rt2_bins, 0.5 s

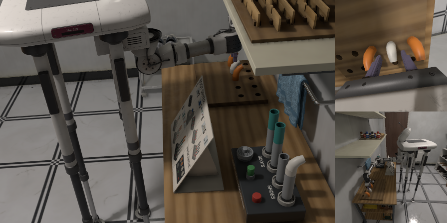R 753 328 118, 0 0 -100, 21 98 0, 53. Base. Camera 47 -1393 1091, 15 80 -58, 97 -23 -7

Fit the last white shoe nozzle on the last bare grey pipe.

0 128 128 79 128 128 128 131 128 128 128
